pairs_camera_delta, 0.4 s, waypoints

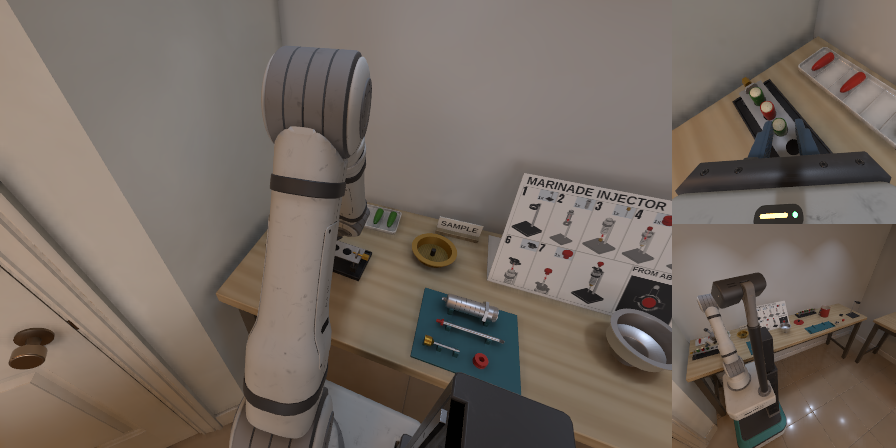R -56 14 862, -39 13 91, 84 -36 41, 31. Base. Head -67 43. Camera 693, 0 -73 -68

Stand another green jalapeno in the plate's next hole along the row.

position x=+109 y=-35 z=+7 rotation rx=-15.8 ry=+16.3 rz=+15.0 | base forward=+0 left=+0 turn_left=+0.0
